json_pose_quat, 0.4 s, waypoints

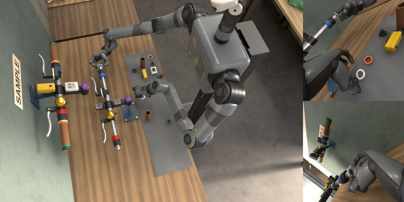R 593 -259 1015, -1 100 8, 99 0 10, 17, tips 17 23 108, 26 69 109, 6 44 65, -13 42 58. L 380 -77 894, 0 0 -100, -89 45 0, 28, tips 17 -16 108, 27 -77 109, 6 -44 75, -13 -41 66. Base. Camera 521 539 2210, -13 -39 -91, -97 25 3
{"right": {"position": [0.593, -0.259, 1.015], "rotation": [0.495, -0.452, -0.507, -0.542], "gripper": 0.017, "thumb": [0.017, 0.023, 0.108], "index": [0.026, 0.069, 0.109], "middle": [0.006, 0.044, 0.065], "ring": [-0.013, 0.042, 0.058]}, "left": {"position": [0.380, -0.077, 0.894], "rotation": [0.001, -0.526, 0.850, 0.000], "gripper": 0.028, "thumb": [0.017, -0.016, 0.108], "index": [0.027, -0.077, 0.109], "middle": [0.006, -0.044, 0.075], "ring": [-0.013, -0.041, 0.066]}, "base": [0.000, 0.000, 0.000]}

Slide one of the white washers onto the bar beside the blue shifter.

{"right": {"position": [0.594, -0.249, 1.015], "rotation": [0.498, -0.448, -0.500, -0.549], "gripper": 0.002, "thumb": [0.017, 0.025, 0.106], "index": [0.025, 0.064, 0.107], "ring": [-0.013, 0.041, 0.059]}, "left": {"thumb": [0.017, -0.017, 0.108], "index": [0.027, -0.078, 0.109], "ring": [-0.013, -0.041, 0.067]}, "base": [0.000, 0.000, 0.001]}
